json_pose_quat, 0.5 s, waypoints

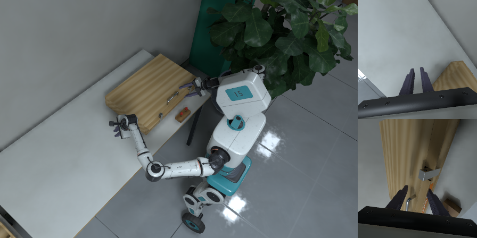R 538 -289 913, 70 30 -65, -69 4 -72, 64. L 634 324 1021, 42 0 -91, 75 -57 34, 20. Base. Camera -18 987 2528, 23 -53 -82, -82 -55 13
{"right": {"position": [0.538, -0.289, 0.913], "rotation": [0.379, -0.670, 0.615, -0.171], "gripper": 0.064}, "left": {"position": [0.634, 0.324, 1.021], "rotation": [0.098, 0.865, 0.454, 0.189], "gripper": 0.020}, "base": [0.000, 0.000, 0.000]}

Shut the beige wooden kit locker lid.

{"right": {"position": [0.538, -0.288, 0.907], "rotation": [0.380, -0.670, 0.614, -0.172]}}
